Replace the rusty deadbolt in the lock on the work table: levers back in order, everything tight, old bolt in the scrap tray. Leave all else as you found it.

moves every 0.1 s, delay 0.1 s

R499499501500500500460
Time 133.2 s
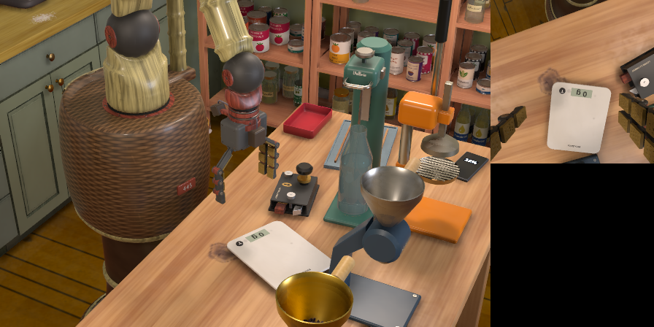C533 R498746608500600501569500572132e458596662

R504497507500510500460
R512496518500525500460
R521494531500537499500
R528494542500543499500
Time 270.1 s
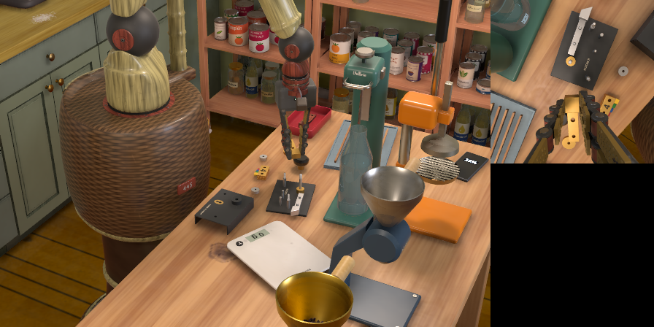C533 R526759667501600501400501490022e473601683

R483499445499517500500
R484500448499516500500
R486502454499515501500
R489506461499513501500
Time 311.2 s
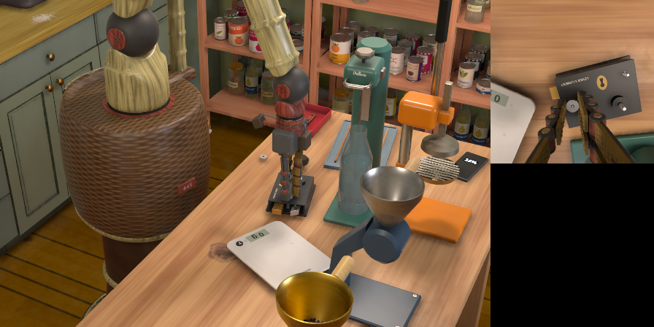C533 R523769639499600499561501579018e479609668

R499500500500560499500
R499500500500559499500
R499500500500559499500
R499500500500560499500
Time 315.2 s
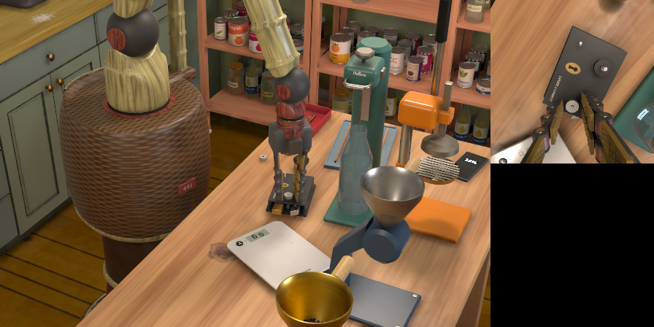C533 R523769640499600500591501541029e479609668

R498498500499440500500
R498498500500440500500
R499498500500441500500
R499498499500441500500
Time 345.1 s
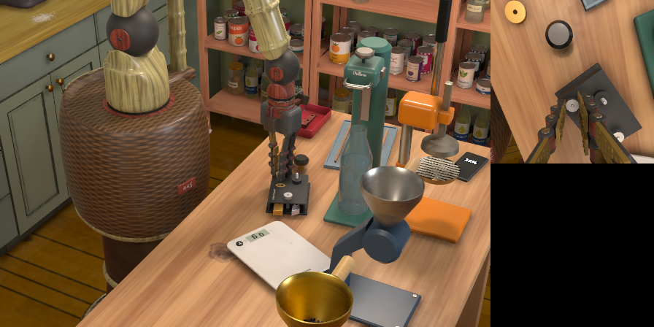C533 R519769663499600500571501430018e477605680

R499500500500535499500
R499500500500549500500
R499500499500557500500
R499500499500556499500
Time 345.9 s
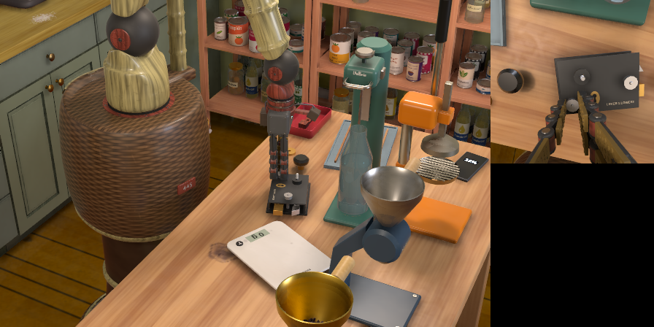C533 R519769663500600500481500402018e477605680

R499498500
hold
hold
hold
R499498500500500500511
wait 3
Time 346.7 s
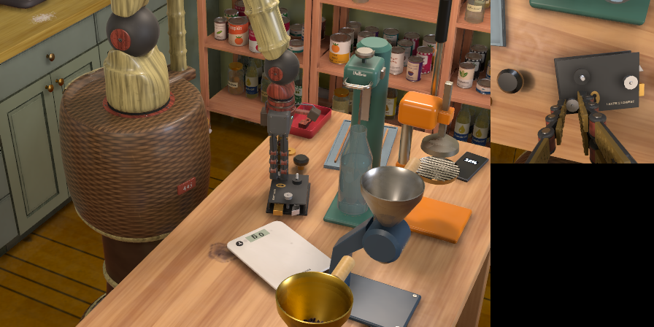C533 R519769663500600500482500402018e477605680

hold
R498499500
R498499500500499500500
R498499500500482500500
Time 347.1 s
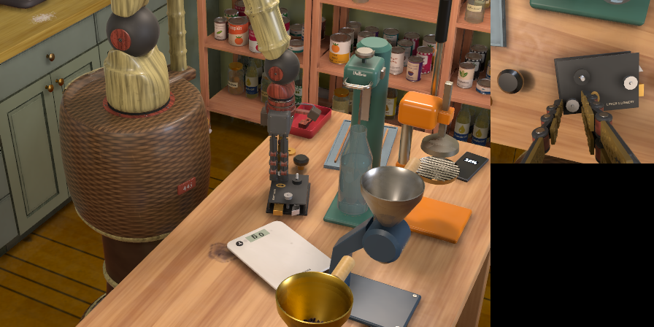C533 R519769663500600500482500402029e477605680

R498499500500461500500
R498499500500448500500
R498499500500445500500
R499499500500444500500
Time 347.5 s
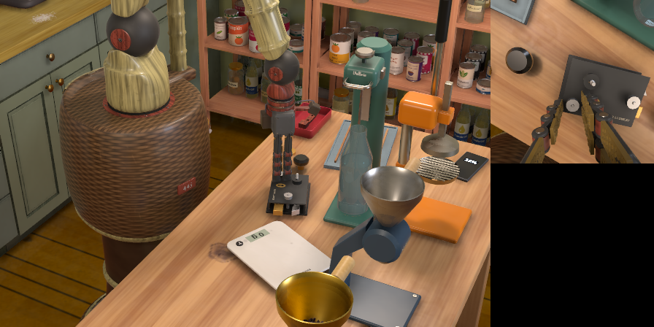C533 R519769663500600500535501406029e477605680

R499499500500444500500
R498498500500444500500
R498498500500444500500
R498498500500444500500
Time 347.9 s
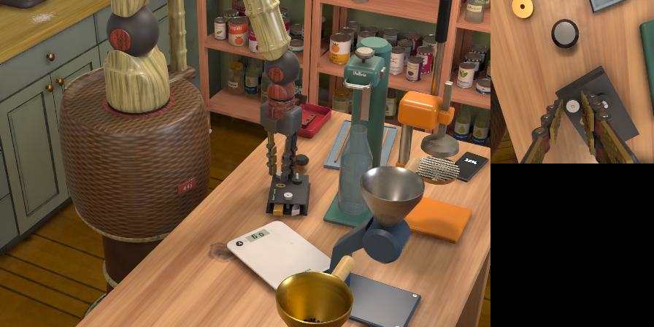C533 R519769663499600500591501459029e477605680

R499499499500444500500
R499499499499444500500
R499498500499444500500
R499498501500444500500
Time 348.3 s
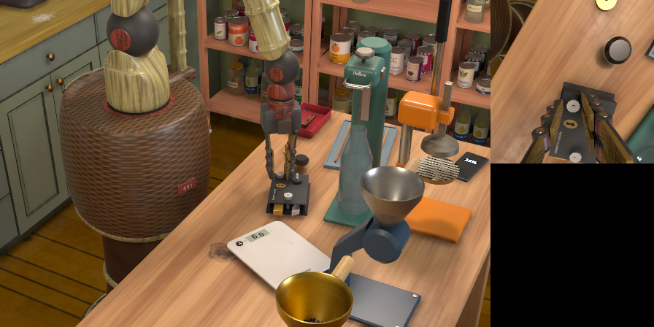C533 R519769662499600499593501536029e477605680

R499498500500444500500
R499499499500444500500
R499498499500444500500
R499498500500444500500
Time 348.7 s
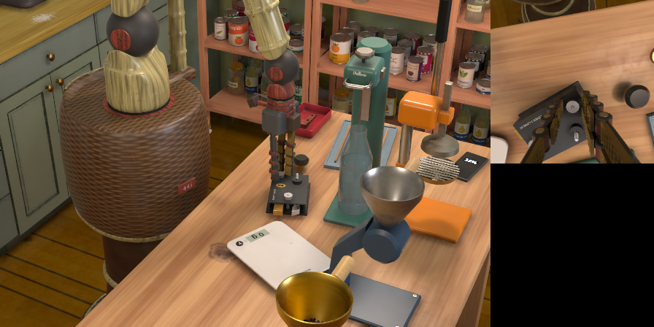C533 R519769662500600500540500592029e477605680

R498498500499444500500
R498499500499444500500
R499499500500443500500
R499498500500444500500
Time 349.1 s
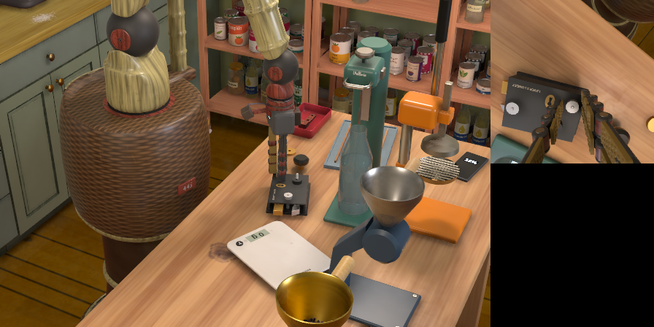C533 R519769662500600499463501593029e477605680

R499498500500444500500
R499498500499444500500
R499499500499444500500
R499499500500444500500
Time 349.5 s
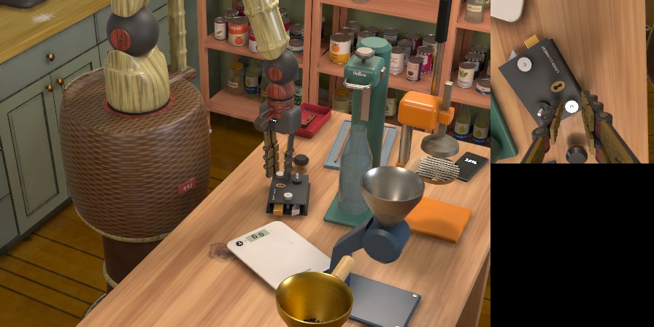C533 R519769662500600500408500539029e477605680

R498498500500444500500
R499498500500444500500
R498498500500445500500
R498499500500461500500
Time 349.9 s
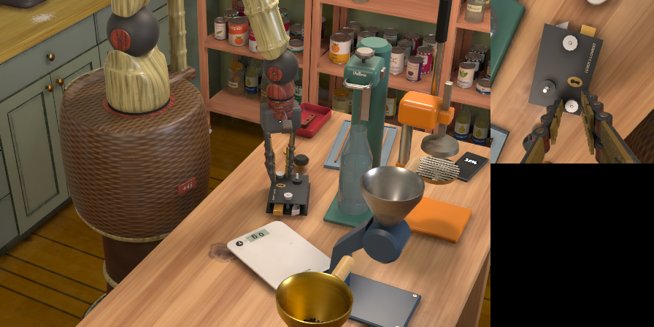C533 R519769662500600500407500462029e477605680

hold
hold
R499498500500500500482
hold
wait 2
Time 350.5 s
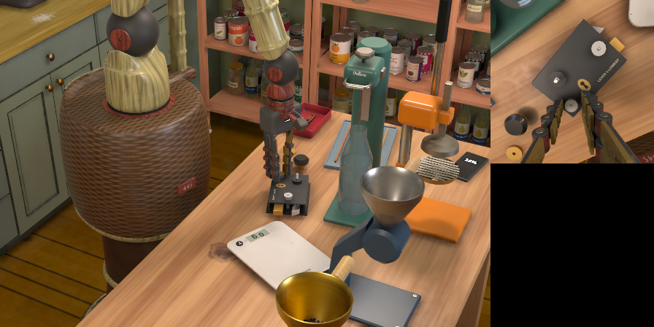C533 R519769662500600501419500441029e477605679

hold
hold
hold
hold
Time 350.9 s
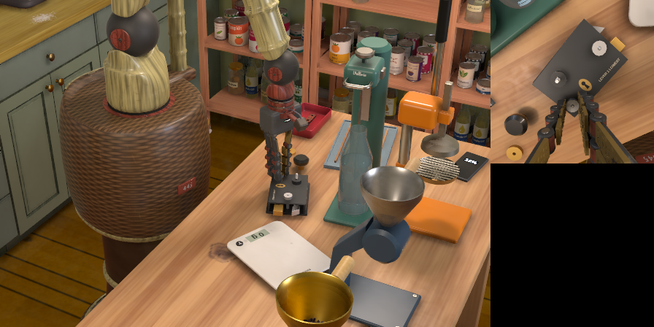C533 R519769662500600501419500441018e477605679

R499498500500501500500
R499499500500519499504
R499499500500541499500
R499499500500555500500
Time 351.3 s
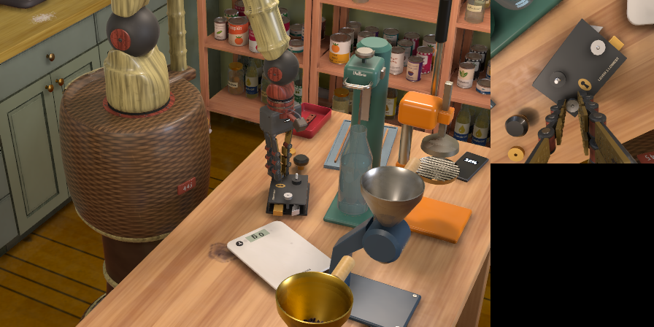C533 R519769662500600500410501455018e477605680

R499500500500558500500
R499500500500559499500
R499500500501560499500
R499500500501560499500
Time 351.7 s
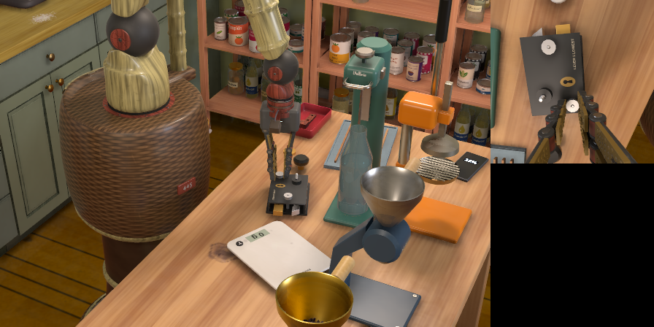C533 R519769662500600499406501535018e477605680

R499500501501559500500
R499500501500559500500
R498500501500559500500
R498500500500560499500
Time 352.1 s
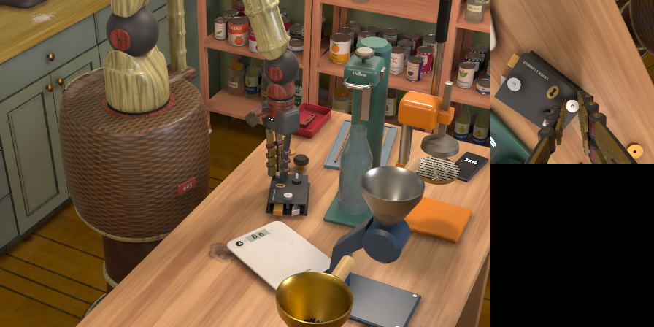C533 R519769662500600499463501593018e478605680

R498500500501560499500
R498500500501559499500
R498500500501559500500
R499500501500559500500
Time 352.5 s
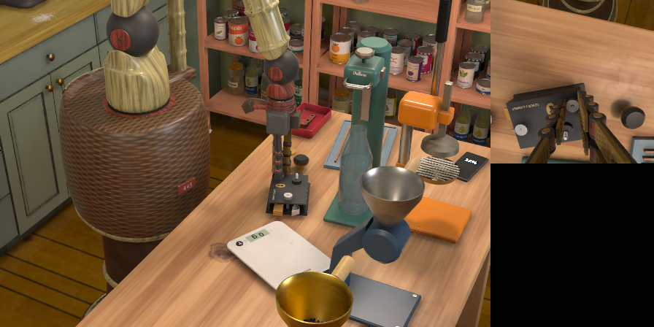C533 R519769662500600499544501590018e477605680

R499500501500560500500
R499500500500560499500
R498500500500558499500
R498500500500547499500
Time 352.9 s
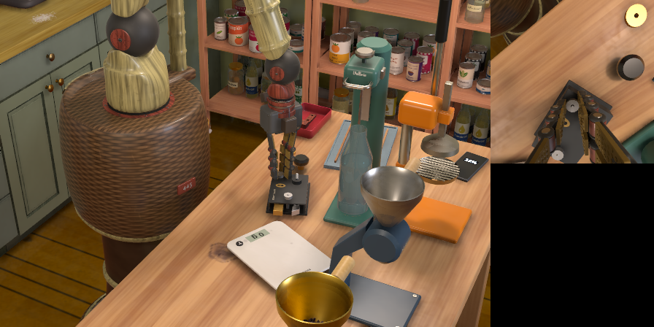C533 R519769662499600499596501528018e477605680

R499500500501532499500
R499500500501523499500
R499500500500520500500
R499499500500520500500
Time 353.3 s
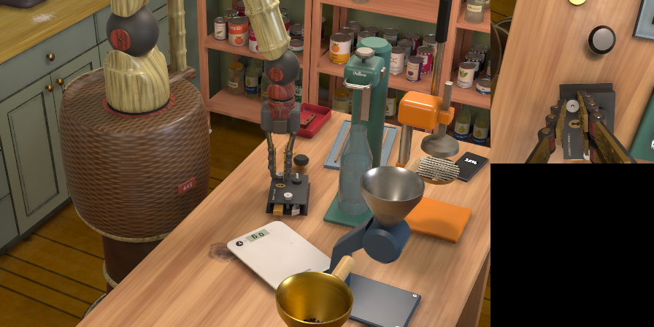C533 R519769662499600500599501483018e477606680

R499499500500520500500
R498499500500523500500
R498500500500528500500
R498500500500531500500
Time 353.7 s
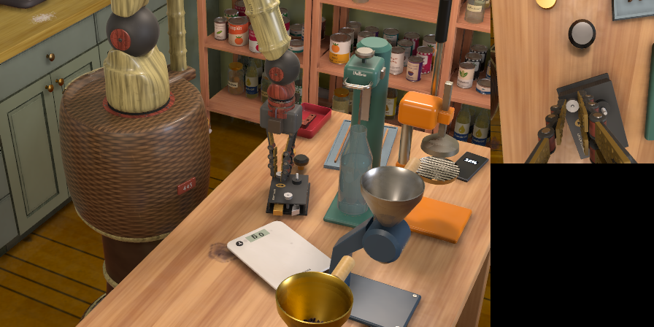C533 R519769662499600500586501449018e477606680

R498500500500532500500
R498499500500532500500
R498499500500531499500
R499498500500496500500
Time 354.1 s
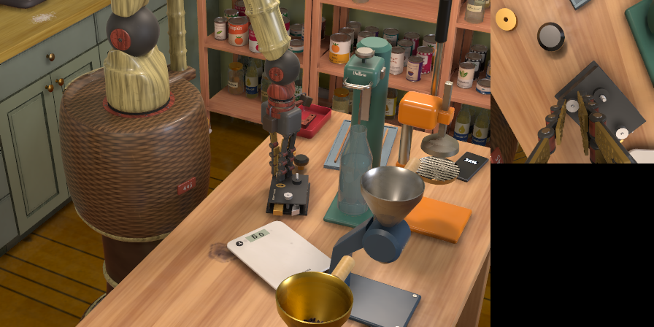C533 R519769662499600500560501420018e477606680

hold
hold
hold
hold
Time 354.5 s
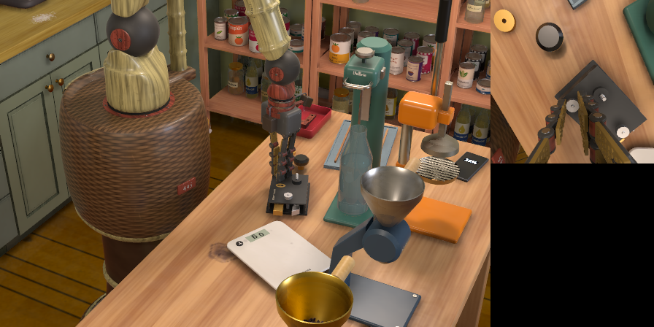C533 R519769662499600500566501425018e477606680

R499499500500501500500
R499500500500503500500
R499501500500506500500
R499501500500510499500
R499501500500512499500
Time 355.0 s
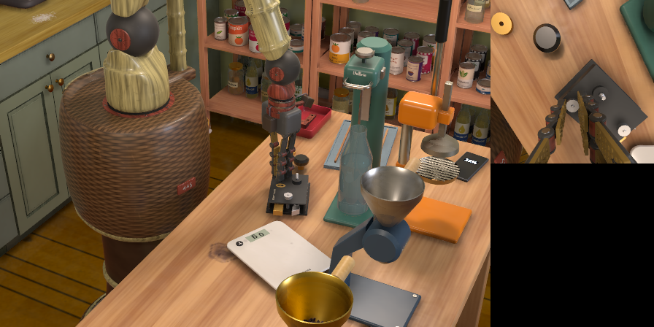C533 R519769662499600500561501420018e477606680

R498501500500512500500
R498501500500508500500
R498500500
hold
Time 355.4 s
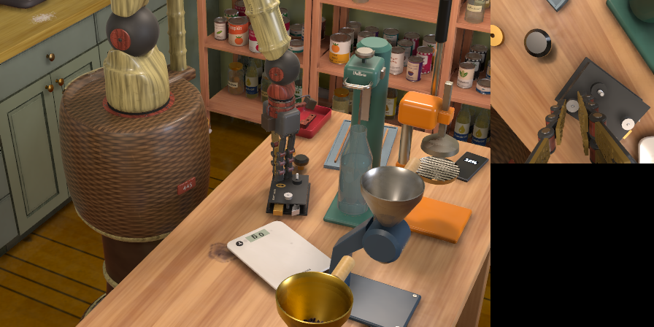C533 R519769662500600500552500414018e477606680

R498500500500501500500
hold
hold
R499498500500500500500
hold
hold
hold
R499498500500500500513
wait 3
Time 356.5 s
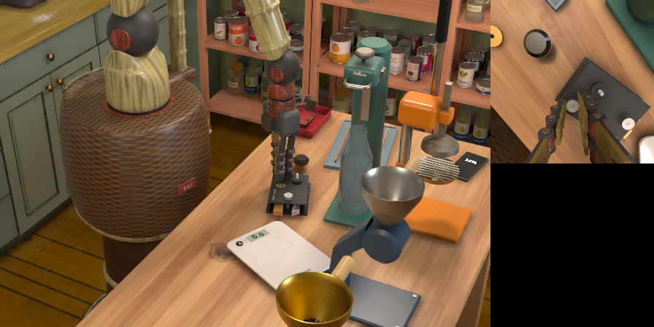C533 R519769662499600500551501414020e477606680

hold
R498499500
hold
hold
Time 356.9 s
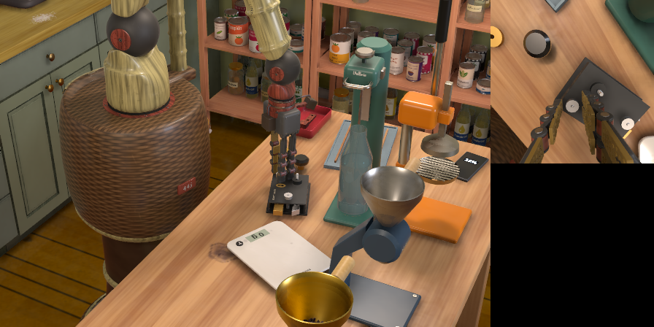C533 R519769662499600500551501414031e477606680

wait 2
R498495500
R498491500
R498487500
R499485502500499500516
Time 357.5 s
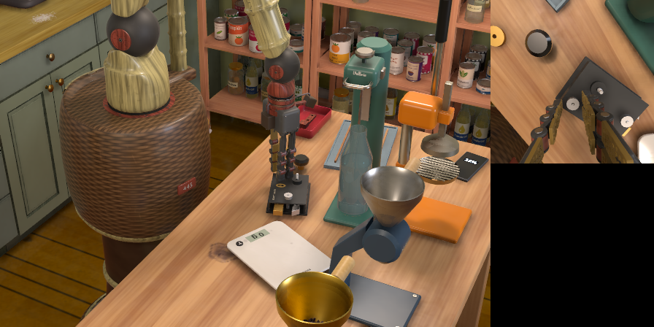C533 R519767663499600500551501414031e475604681

R501483511500491500500
R503483522500482500500
R506488535500471500500
R508493544500463500500
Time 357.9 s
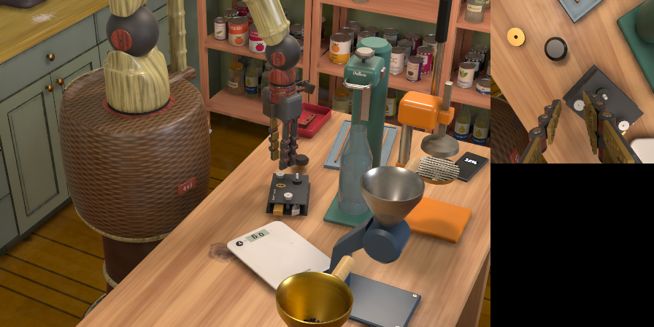C533 R521761670499600500570500428042e472600686

R508497549501457500500
R508498550501453500500
R508501549501451500500
R508505547501451500500
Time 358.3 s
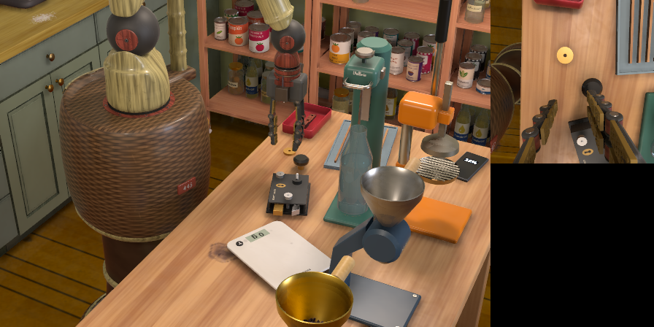C533 R525761690499600499599501484047e473600696

R507515541501453500500
R505525534501455500500
R502529521502459500500
R501525510502464500500
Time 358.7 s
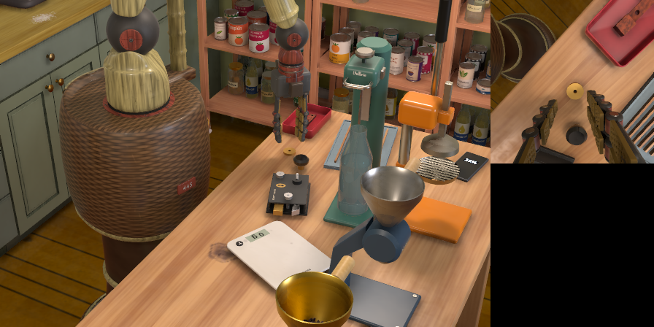C533 R527770704499600499589502545047e482606702

R500514502501478499500
R498505500501491499500
hold
hold
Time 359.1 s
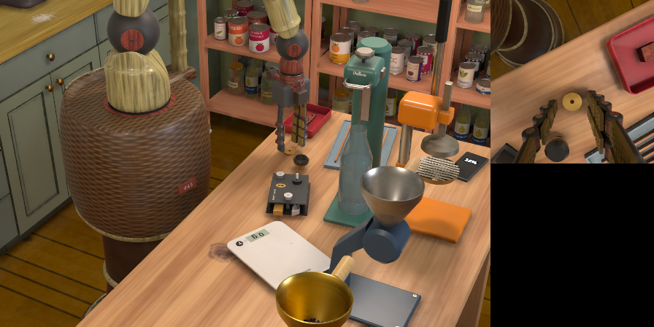C533 R527774705499600500578500563047e485609702

R499504500
R499509499
R499510499
R499506500
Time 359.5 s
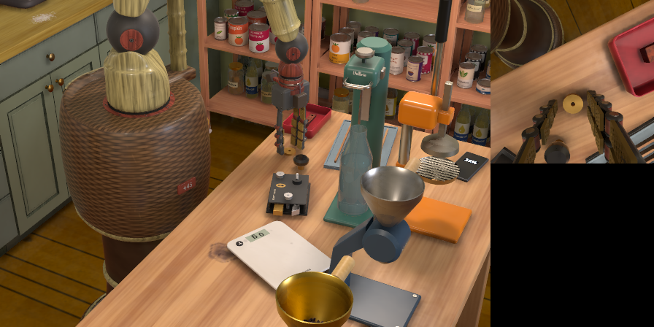C533 R527777705499600500578500562047e487611702

R498503500
hold
hold
R499499500500500500481
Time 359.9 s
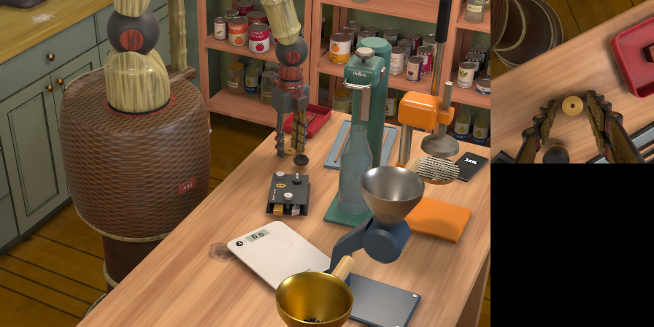C533 R527778705499600500578500562047e488611702

hold
hold
hold
hold
hold
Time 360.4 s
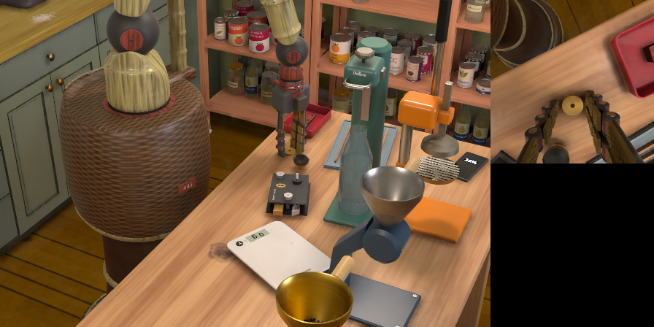C533 R527778705499600500578500562034e488612702

hold
hold
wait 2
R498494500
R498487500500499500500
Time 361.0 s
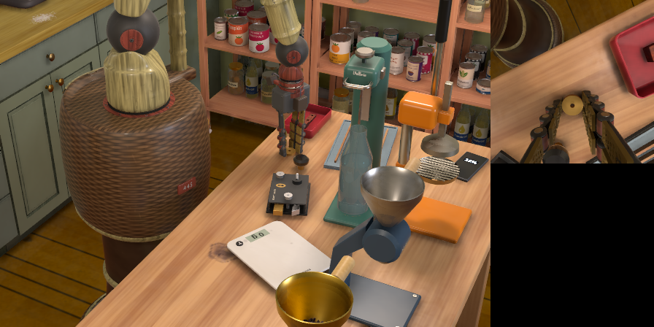C533 R527778705499600500578500562032e488611702

R499476499500492500500
R499466497500484500500
R500458488500475499500
R499458477499469500500
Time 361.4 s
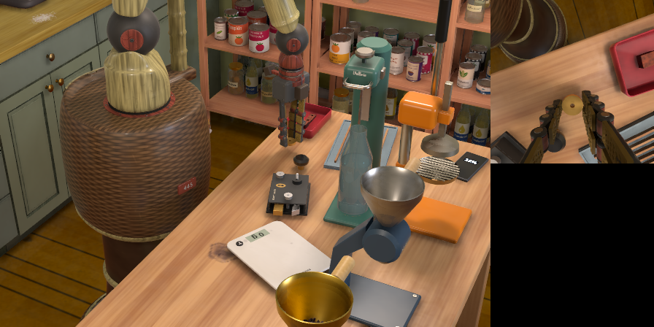C533 R527766703500600500564500577032e478603701

R501468464499464500500
R502481454499462501500
R502493448499459501500
R502497446498458500500
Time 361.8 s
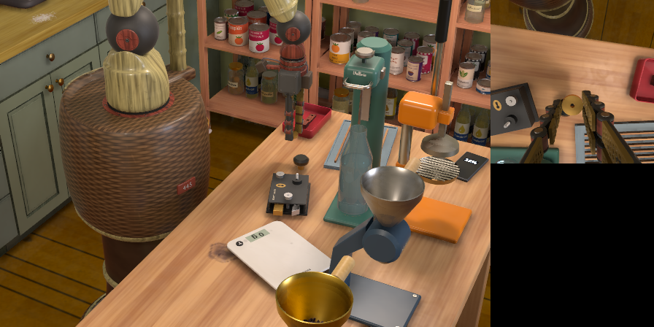C533 R528757686500600501516499599032e472599693

R501499449498458500500
R500499453498459500500
R500501458498461500500
R500502463499464500500
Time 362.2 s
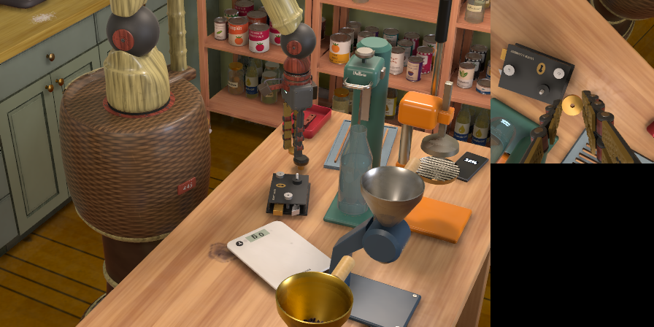C533 R529757667500600500460499592032e473600685

R501504470499467500500
R500507476499472500500
R499509485499483500500
R499509493499493499500
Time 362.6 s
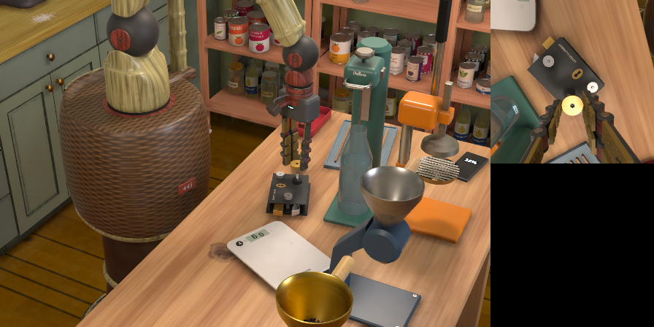C533 R529760657499600500429499570032e476603679

R499505498
hold
hold
hold
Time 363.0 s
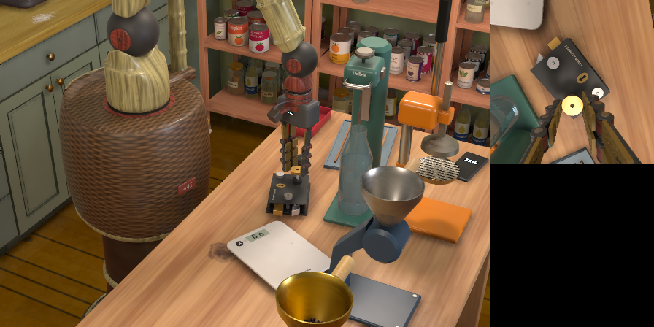C533 R529762656500600499428501569032e477604679

R499500500
R499503500
R499504501
R499504500
R499503500
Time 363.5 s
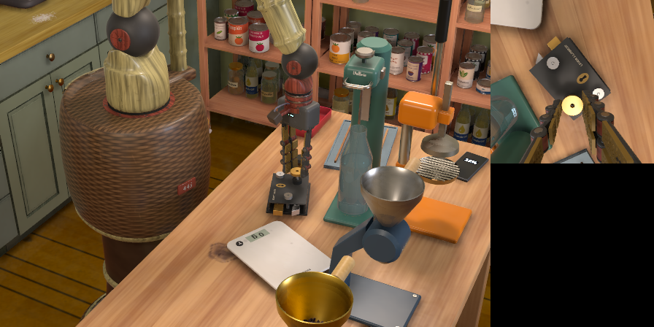C533 R530763656500600500428501569032e479605678

R498504500
R499504500
R499504500
R499503500
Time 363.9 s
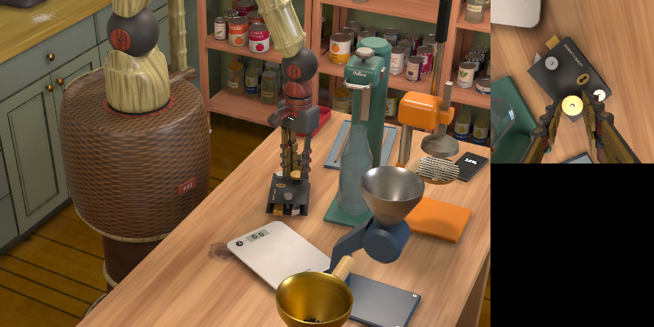C533 R530766656500600500428500569032e480606678

R498503500
hold
hold
R499498500
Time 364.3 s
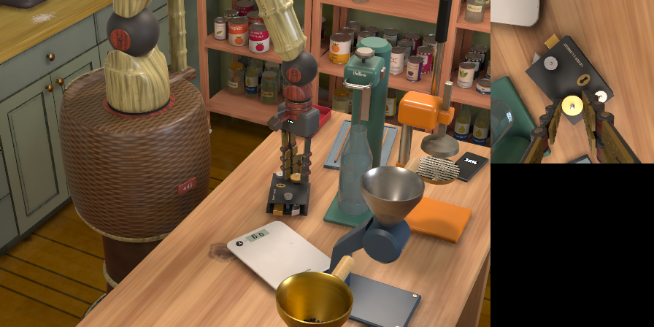C533 R529767656500600500428501569032e481607677

hold
R499499500500500500515
hold
hold
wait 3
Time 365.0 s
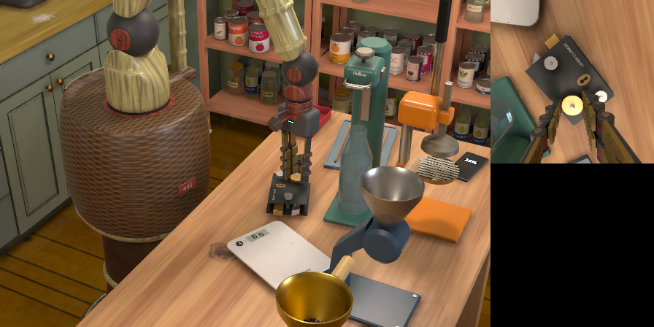C533 R529767656500600500428500569038e481607677

hold
hold
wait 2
R499489500
R499481501500499500513
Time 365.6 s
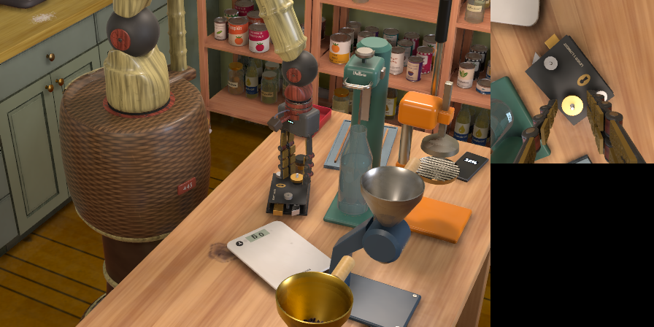C533 R529767656500600500428500569047e480606678

R500478508500491500500
R500482516500481500500
R502488525500471500500
R504492530500463500500
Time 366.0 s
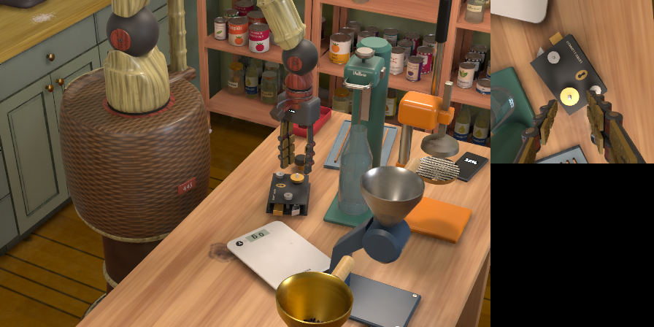C533 R530760660500600499417501556049e476602682

R504496533500457501500
R504498533500454500500
R503502533501452500500
R503505533501451500500
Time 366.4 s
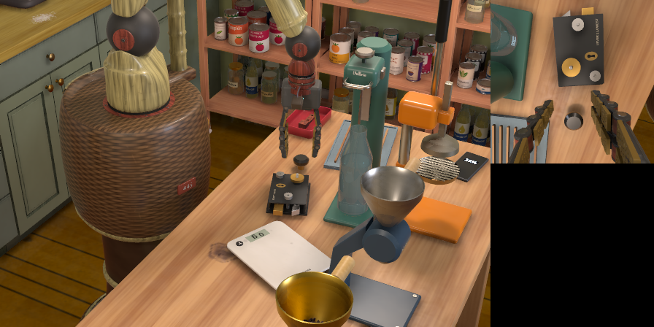C533 R532759674500600499400500498060e477601689

R503510528500453500500
R503513522500456500500
R501515513501459500500
R500513506501464500500
